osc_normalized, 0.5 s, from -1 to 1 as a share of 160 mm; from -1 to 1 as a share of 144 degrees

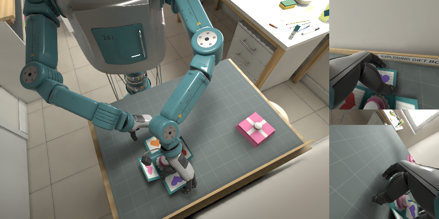R 503 61 42, 16 -4 -99, -37 93 -10, 64, tips 15 7 125, 21 86 125, 4 87 125. L 697 151 48, 27 -34 -90, -53 -83 15, 64, tips 15 -7 124, 22 -86 126, 4 -87 126. Base. Camera 786 135 695, -51 2 -86, 11 99 -4

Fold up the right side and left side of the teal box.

[0.137, 0.055, 0.152, 0.001, -0.007, 0.001, -0.33, 0.000, 0.000, 0.000, 0.000, 0.000, 0.000, 0.000, 0.000, 0.000, -0.138, -0.060, 0.149, -0.001, 0.007, 0.000, -0.34, 0.000, 0.000, 0.000, 0.000, 0.000, 0.000, 0.000, 0.000, 0.000, 0.000, 0.000, 0.000]
